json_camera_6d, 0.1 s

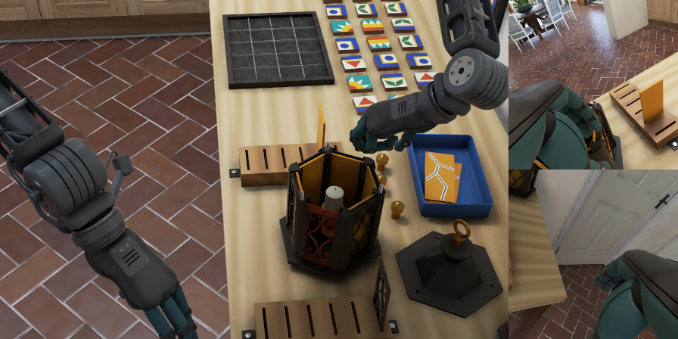R -127 188 885, 0 73 69, 77 43 -46, 96, tips 15 -12 123, 21 106 124, 4 106 125, -13 107 122. L 215 -42 1140, 1 53 85, 100 5 -5, 38, tips 15 -20 124, 24 -73 126, 7 -74 125, -10 -40 66. Base. Camera 1752, 0 -72 -69
{"right": {"position": [-0.127, 0.188, 0.885], "rotation": [0.634, -0.533, 0.561, 0.774, 0.432, -0.463], "gripper": 0.096, "thumb": [0.015, -0.012, 0.123], "index": [0.021, 0.106, 0.124], "middle": [0.004, 0.106, 0.125], "ring": [-0.013, 0.107, 0.122]}, "left": {"position": [0.215, -0.042, 1.140], "rotation": [0.069, -0.848, 0.525, 0.998, 0.051, -0.047], "gripper": 0.038, "thumb": [0.015, -0.020, 0.124], "index": [0.024, -0.073, 0.126], "middle": [0.007, -0.074, 0.125], "ring": [-0.010, -0.040, 0.066]}, "base": [0.000, 0.000, 0.000]}

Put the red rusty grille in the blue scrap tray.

{"right": {"position": [-0.127, 0.188, 0.885], "rotation": [0.634, -0.534, 0.560, 0.774, 0.432, -0.463], "gripper": 0.096, "thumb": [0.015, -0.012, 0.123], "index": [0.021, 0.106, 0.124], "middle": [0.004, 0.106, 0.125], "ring": [-0.013, 0.107, 0.122]}, "left": {"position": [0.205, -0.037, 1.132], "rotation": [0.218, -0.821, 0.528, 0.975, 0.156, -0.161], "gripper": 0.038, "thumb": [0.015, -0.020, 0.124], "index": [0.024, -0.073, 0.126], "middle": [0.007, -0.074, 0.125], "ring": [-0.010, -0.040, 0.067]}, "base": [0.000, 0.000, 0.000]}
